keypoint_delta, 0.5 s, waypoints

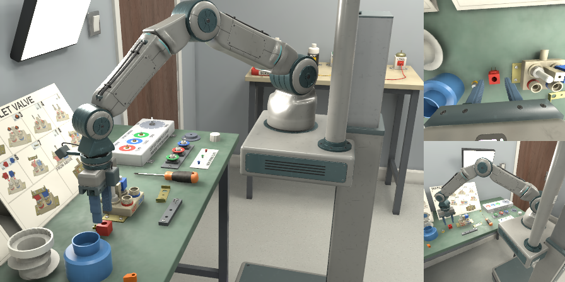R -260 546 944, 0 100 0, 19 0 98, 46. Base. Camera 603, 0 36 93, 100 0 0

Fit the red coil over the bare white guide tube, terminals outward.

R501533499502500510499500492 B500500500
